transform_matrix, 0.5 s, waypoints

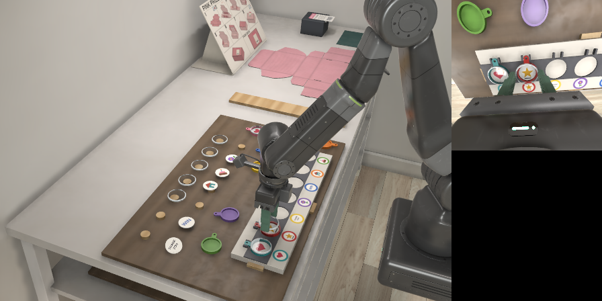R 446 121 65, 0 0 -100, -2 -100 0, 48. Base. Camera 223 1006 886, 30 -77 -56, -93 -37 2
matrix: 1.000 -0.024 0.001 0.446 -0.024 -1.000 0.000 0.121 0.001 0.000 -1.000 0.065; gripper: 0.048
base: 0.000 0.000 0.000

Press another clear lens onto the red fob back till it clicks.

matrix: 1.000 -0.024 -0.003 0.440 -0.024 -1.000 0.000 0.120 -0.003 0.001 -1.000 0.063; gripper: 0.038
